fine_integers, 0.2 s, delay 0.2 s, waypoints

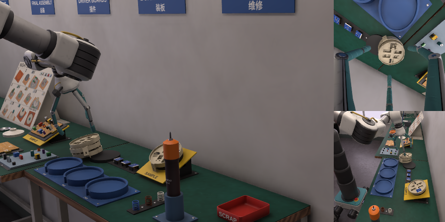R 513 202 905, 27 8 -96, -20 98 3, 126, tips 0 -70 200, 60 35 200, -60 35 200. Camera -186 -1420 1344, 54 81 -23, 83 -56 -6
51264,20205,90471,-2819,28493,847,12616,0,-6996,20008,5956,3488,20004,-6005,3491,20006

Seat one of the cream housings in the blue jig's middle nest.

51674,21635,89430,-2910,29126,-1041,11295,0,-6796,19908,5856,3389,19904,-5906,3391,19906
